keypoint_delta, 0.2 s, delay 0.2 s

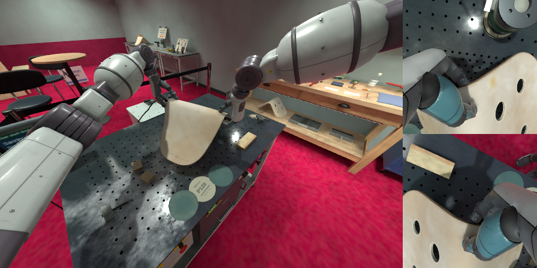R 101 345 566, -50 53 69, 31 85 -43, 12, tips 22 50 152, 30 76 154, 6 89 152. L -151 346 717, 84 54 -8, 54 -84 -3, 13, tips 22 -50 152, 29 -78 154, 6 -89 152. Base. Head -8 40. Camera 1492, 0 65 76, 100 0 0

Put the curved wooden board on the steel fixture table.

R431501462526512508517491517t500514495i499481493m500499501 L458499507488514478501492480t497486495i500519493m500500500 B500500500
